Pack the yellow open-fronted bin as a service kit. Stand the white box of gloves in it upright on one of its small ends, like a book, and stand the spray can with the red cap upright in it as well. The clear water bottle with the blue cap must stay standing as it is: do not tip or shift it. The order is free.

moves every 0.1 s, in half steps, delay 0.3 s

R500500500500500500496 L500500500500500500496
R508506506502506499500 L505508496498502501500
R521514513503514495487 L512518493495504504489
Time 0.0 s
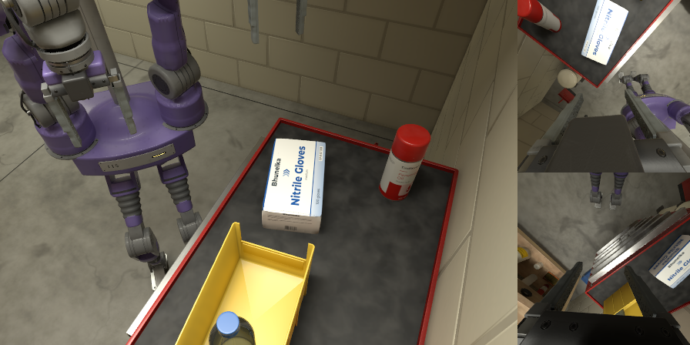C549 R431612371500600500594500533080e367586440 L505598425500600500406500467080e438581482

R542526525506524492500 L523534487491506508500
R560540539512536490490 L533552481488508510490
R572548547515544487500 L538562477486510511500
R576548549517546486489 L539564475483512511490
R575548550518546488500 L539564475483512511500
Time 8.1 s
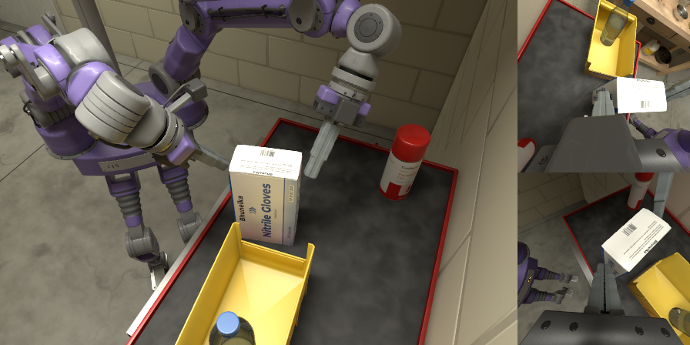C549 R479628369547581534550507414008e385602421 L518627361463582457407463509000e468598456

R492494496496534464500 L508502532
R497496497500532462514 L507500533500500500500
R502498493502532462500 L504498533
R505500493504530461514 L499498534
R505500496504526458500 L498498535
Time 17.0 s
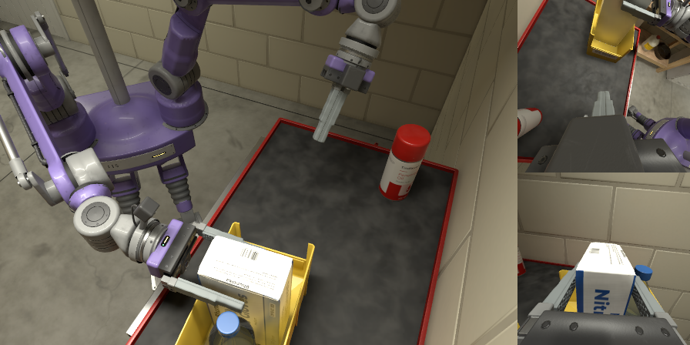C549 R494629314594509467467500406075e378601418 L523627383463582456407463510000e462590467

R498434501 L581494548482502481531
R494428499 L592494552478502479500
R489426496 L596496551478502479529
R478426492 L596498548481504480500
R473428489 L596502545482504481521
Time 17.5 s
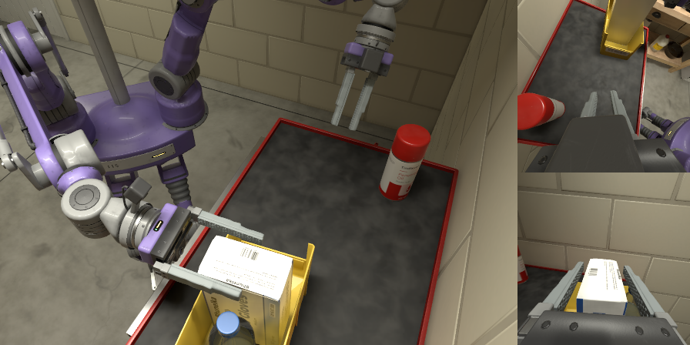C549 R494617314594509467467500406075e377599419 L538625392472580447404476514032e464590470

R473430489 L596512538484500484500
R474434490 L592520528487498487510
R479452494 L570518515491500492500
R488470495 L543512509493500495500
R492484496 L522506505
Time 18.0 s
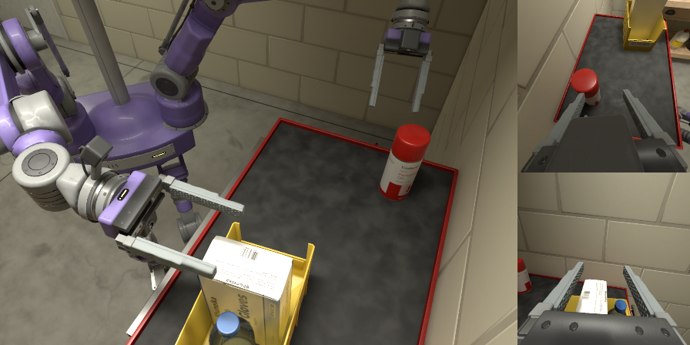C549 R487595311594509467467500406075e374598420 L568627404485573433402497519078e479597474

R494492499 L511504504499498498500
R497496500 L506502501
hold
R502500499
hold
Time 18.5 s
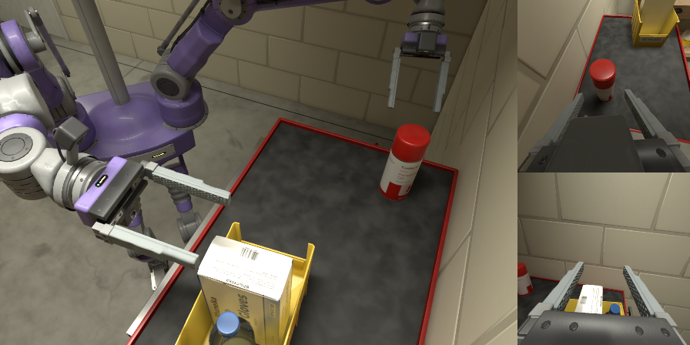C549 R485590310594509467467500406075e374598419 L574629406487571430402500518078e483600475

L499502498
L498510491
L495520481
L492534465
L489548452
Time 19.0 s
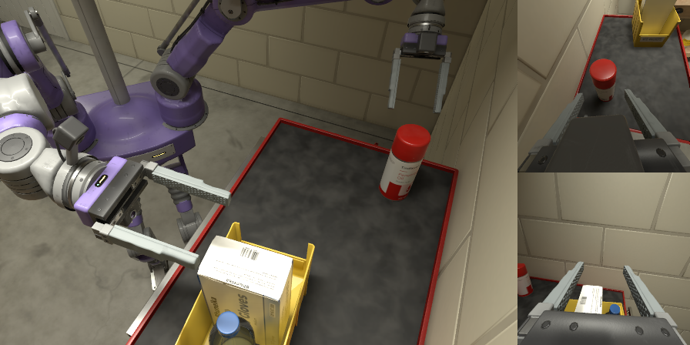C549 R485590310594509467467500406075e374598419 L574630405487571430402500518078e483600475

L490554446
L491552448
L493544457
L493534467
L496522480
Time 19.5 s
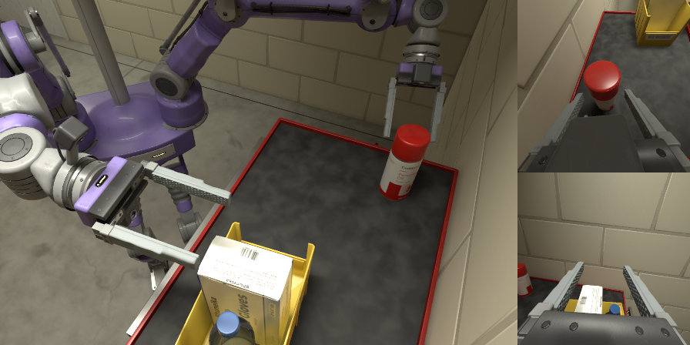C549 R485590310594509467467500406075e374598419 L572641394487571430402500518078e482600471

L497512490
L499504496
hold
hold
L500500500500500500474
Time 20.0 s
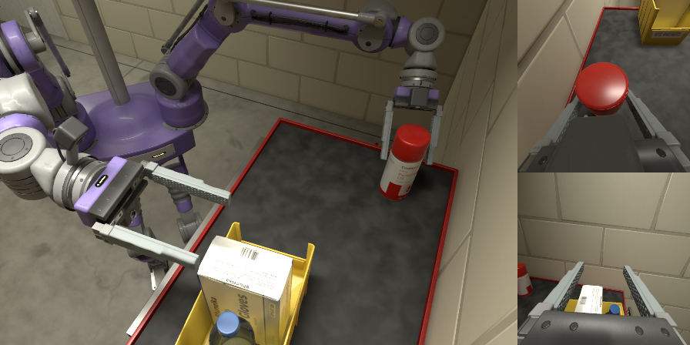C549 R485590310594509467467500406075e374598419 L571648387487571430402500518078e482601468

hold
hold
hold
hold
hold
L500488500
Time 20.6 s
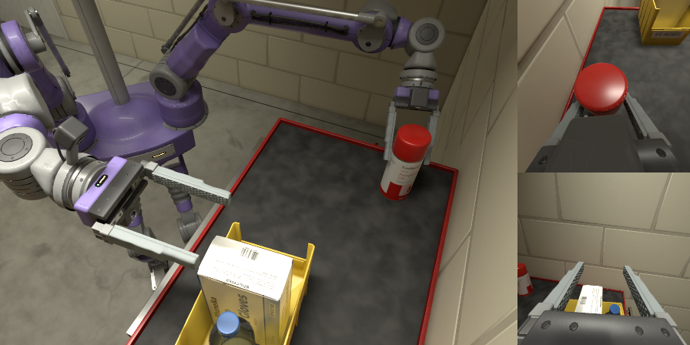C549 R485590310594509467467500406075e374598419 L571648387487571430402500518065e482602468

L500474500
L498450501
L498426501
L492418496
L483422488
L463438474
L441454460
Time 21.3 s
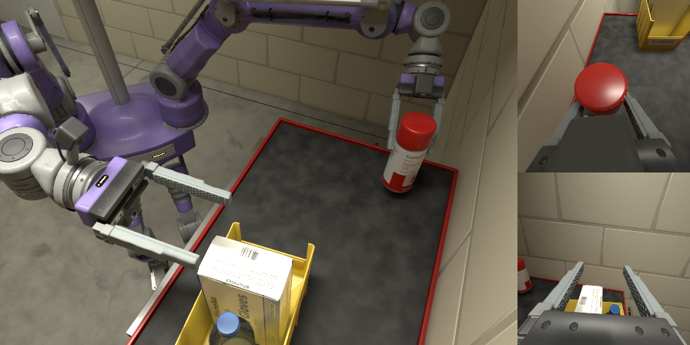C549 R485590310594509467467500406075e374598419 L571638387487571431402500518065e483602468

L428462450
L424466448
L423468447499502498500
L423470447
L422472445
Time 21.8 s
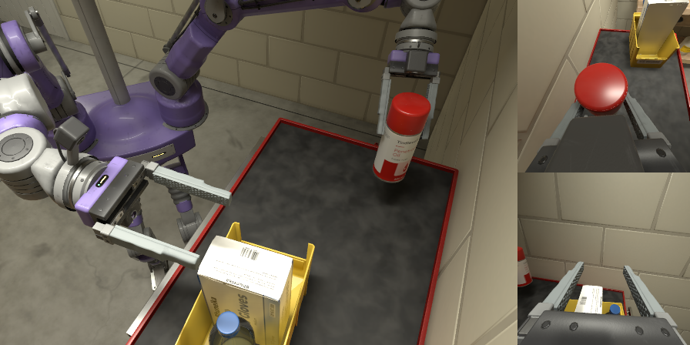C549 R485590310594509467467500406075e374598419 L559622379487571431402500518065e476598467

L422476445
L422476445
L422478445
L423482444
L423484441
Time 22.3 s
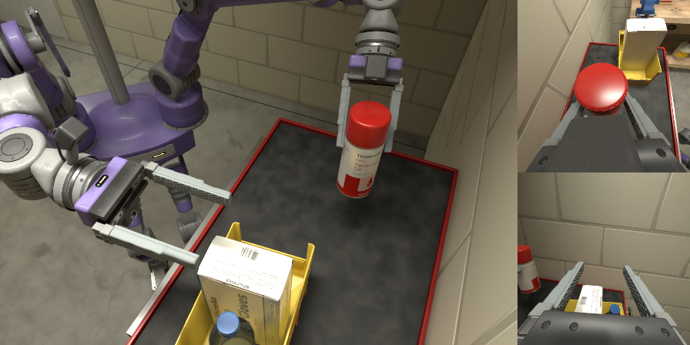C549 R485590310594509467467500406075e374598419 L537615363487571431402501519065e464592465

L422492440498498501500
L424502438
L426504439
L432506442
L449504457
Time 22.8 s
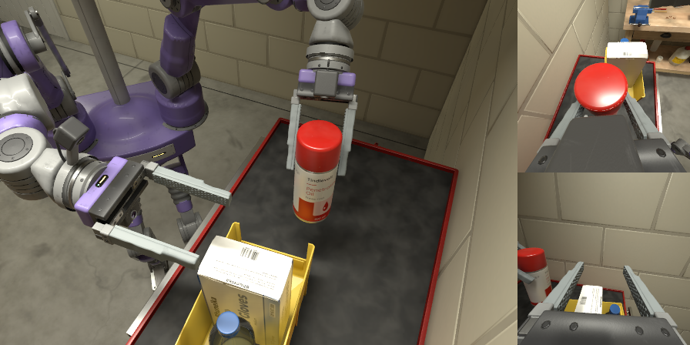C549 R485590310594509467467500406075e374598419 L516611347488571430402500518065e455589463

L468502474501502502500
L483500488
L492500494
hold
hold
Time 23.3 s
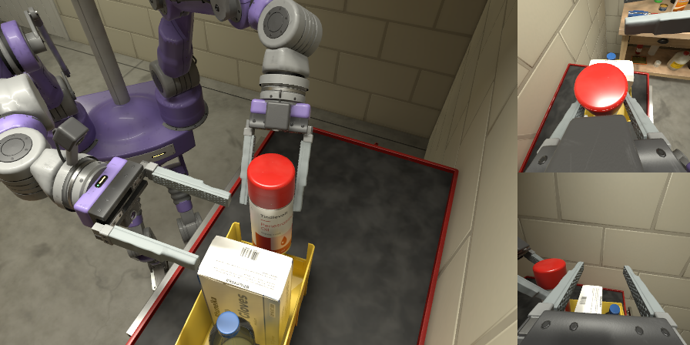C549 R485590310594509467467500406075e374598419 L500613333487571431402500518065e452590459

L498498501
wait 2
L499502496
L498506491
L495516488
L494528487
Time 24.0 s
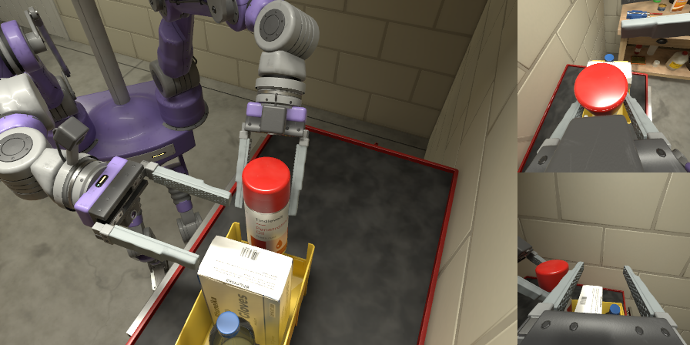C549 R485590310594509467467500406075e374598419 L499613332487571431402500519065e452591459

L497544490
L499556496
L498562501
L500562503
L500560500
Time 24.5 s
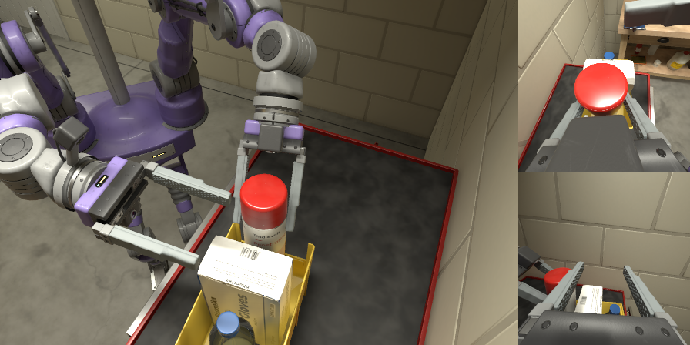C549 R485590310594509467467500406075e374598419 L498620329487571431402500519065e452591459

L500558500
L498556501
L500548503
L500536503
L500526500
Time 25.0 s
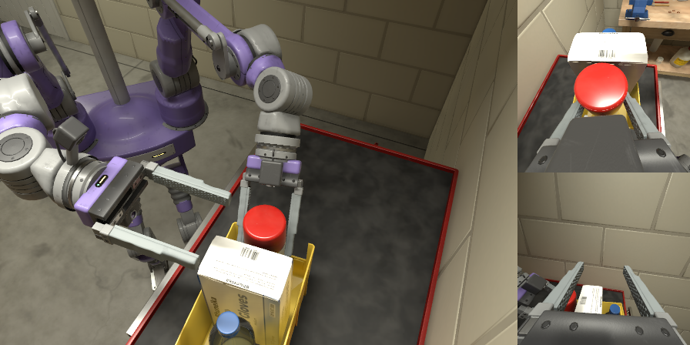C549 R485590310594509467467500406075e374598419 L498637329487571431402500519065e450589460

L500518500
L500510500
hold
hold
hold
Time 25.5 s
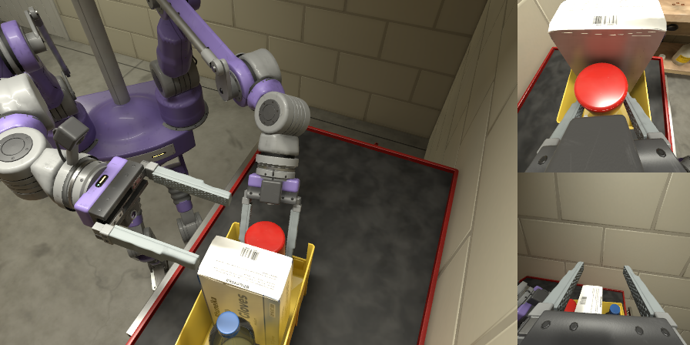C549 R485590310594509467467500406075e374598419 L498647329487571431402500519065e451590460

L500500500500500500500
hold
hold
hold
L500498500
hold
hold
hold
L500500500500500500515
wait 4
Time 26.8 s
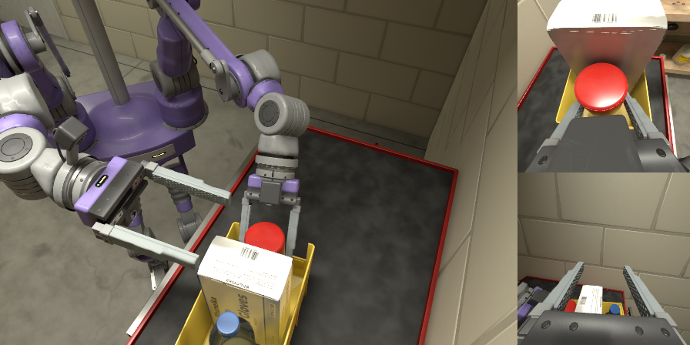C549 R485590310594509467467500406075e374598419 L498647329487571431402500519065e451590460

hold
L500498503
L502494509
L505484519
L507470531
L507460541
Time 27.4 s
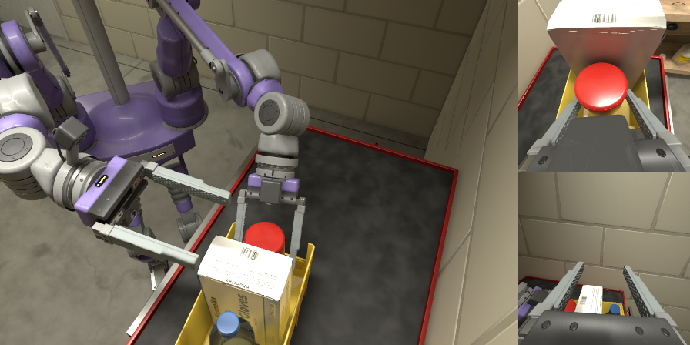C549 R485590310594509467467500406075e374598419 L498647330487571431402500519080e450590460

L508458553
L507462562
L507468575
L503472583
L503476586
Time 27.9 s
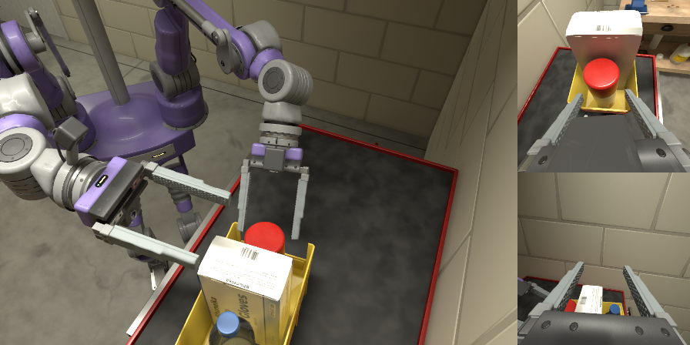C549 R485590310594509467467500406075e374598419 L500638341487571431402500519080e447586467

L504478580
L504484559
L502492534
L501496517
L500496510
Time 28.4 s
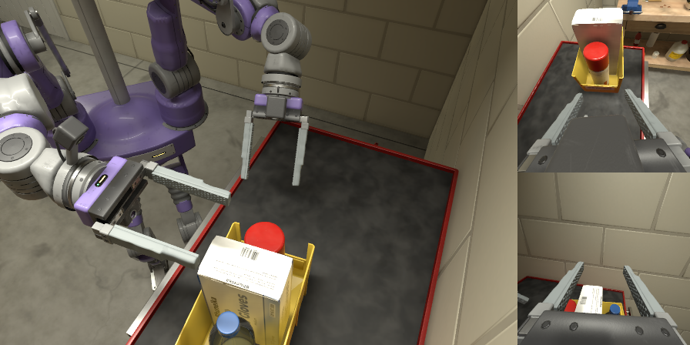C549 R485590310594509467467500406075e374598419 L501630363487571430402500518080e438581481

hold
hold
hold
hold
hold
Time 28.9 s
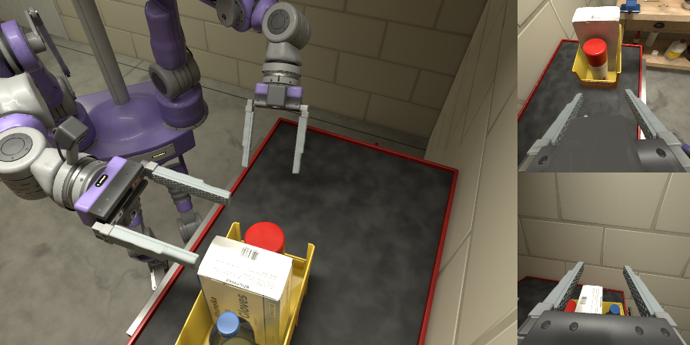C549 R485590310594509467467500406075e374598419 L501629367487571431402500519080e435580483

hold
hold
hold
hold
hold
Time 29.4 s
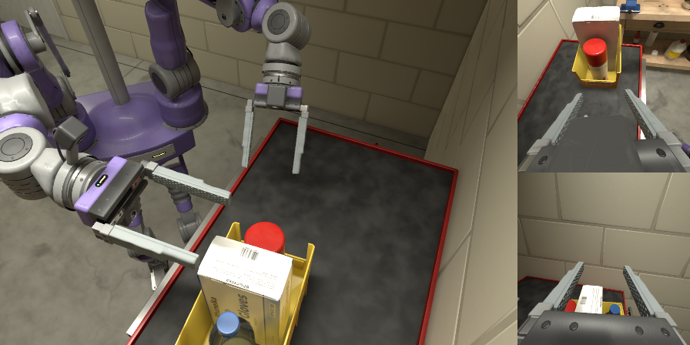C549 R485590310594509467467500406075e374598419 L501629367487571431402500519080e436580483

hold
hold
hold
hold
hold
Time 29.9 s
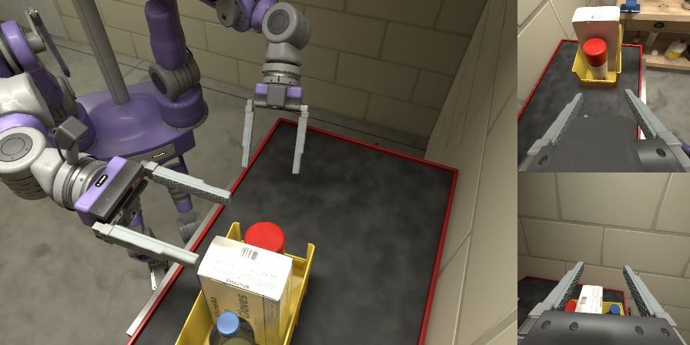C549 R485590310594509467467500406075e374598419 L501629366487571431402500519080e436580483

done
